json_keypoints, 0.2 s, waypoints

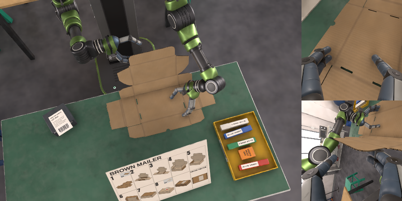R 388 44 1078, 18 85 -50, 29 -53 -80, 72, tips 0 -45 146, 12 44 147, -12 44 147. L 602 202 822, 27 -62 -73, -94 -33 -7, 99, tips 0 59 145, 12 -57 147, -12 -57 147. Base. Camera 1084 -5 2210, -36 5 -93, 24 97 -4
{"right": {"points": [367.0, -58.1, 1138.2, 374.8, 68.1, 1115.1, 401.4, 19.5, 1041.7], "thumb": [0.0, -45.0, 145.7], "index": [11.5, 43.7, 146.6], "middle": [-11.5, 44.4, 146.6]}, "left": {"points": [569.7, 276.6, 909.8, 546.4, 182.1, 817.7, 658.3, 221.9, 825.5], "thumb": [0.0, 58.8, 145.4], "index": [11.5, -57.5, 147.0], "middle": [-11.5, -57.1, 146.6]}, "base": [0.0, 0.0, 0.000]}

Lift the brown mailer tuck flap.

{"right": {"points": [483.9, -57.6, 1148.4, 493.2, 68.6, 1125.7, 522.3, 19.7, 1053.1], "thumb": [0.0, -45.6, 145.7], "index": [11.5, 42.2, 146.6], "middle": [-11.5, 44.4, 146.2]}, "left": {"points": [566.7, 276.1, 900.8, 543.4, 181.9, 808.2, 656.0, 222.1, 816.5], "thumb": [0.0, 58.2, 145.8], "index": [11.5, -57.9, 147.0], "middle": [-11.5, -57.9, 147.0]}, "base": [0.7, -0.3, -0.001]}
